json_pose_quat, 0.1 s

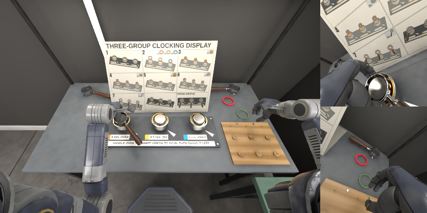R 454 -461 121, -1 0 -100, 98 -17 -1, 26, tips 15 26 125, 24 68 126, 6 67 126, -10 40 66, -21 39 60. L 472 200 78, 0 -3 -100, -98 -19 0, 60, tips 17 -9 125, 24 -84 126, 7 -83 126, -10 -43 56, -22 -42 51. Base. Head 0 53. Camera 107 -2 658, 60 0 -80, 0 -100 0
{"right": {"position": [0.454, -0.461, 0.121], "rotation": [0.002, -0.766, -0.642, 0.003], "gripper": 0.026, "thumb": [0.015, 0.026, 0.125], "index": [0.024, 0.068, 0.126], "middle": [0.006, 0.067, 0.126], "ring": [-0.010, 0.040, 0.066], "little": [-0.021, 0.039, 0.060]}, "left": {"position": [0.472, 0.200, 0.078], "rotation": [0.011, 0.771, -0.637, 0.010], "gripper": 0.060, "thumb": [0.017, -0.009, 0.125], "index": [0.024, -0.084, 0.126], "middle": [0.007, -0.083, 0.126], "ring": [-0.010, -0.043, 0.056], "little": [-0.022, -0.042, 0.051]}, "base": [0.000, 0.000, 0.000], "head": [0.000, 0.925]}

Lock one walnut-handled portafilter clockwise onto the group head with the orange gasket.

{"right": {"rotation": [0.002, -0.766, -0.642, 0.004], "thumb": [0.016, 0.027, 0.125], "ring": [-0.010, 0.041, 0.065]}, "left": {"position": [0.472, 0.200, 0.077], "rotation": [0.015, 0.716, -0.698, 0.011], "gripper": 0.045, "thumb": [0.019, -0.054, 0.113], "index": [0.022, -0.060, 0.122], "middle": [0.007, -0.061, 0.120], "ring": [-0.010, -0.044, 0.055], "little": [-0.021, -0.042, 0.051]}}
